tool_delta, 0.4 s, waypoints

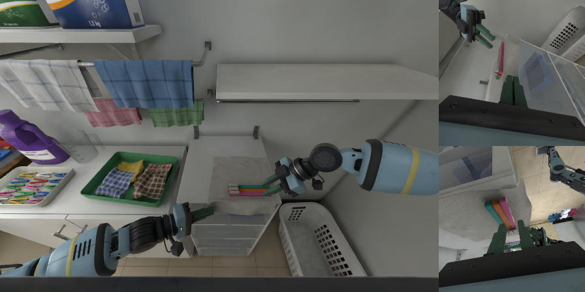R 164 460 275, -59 81 2, -2 0 -100, 25. L -33 515 219, 88 23 42, -15 96 -22, 2. Base. Head 0 43. Camera 1397, 0 68 73, 100 0 0

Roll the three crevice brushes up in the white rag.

R533513479504477505500 L500500500500500500498 B500500500 E499500
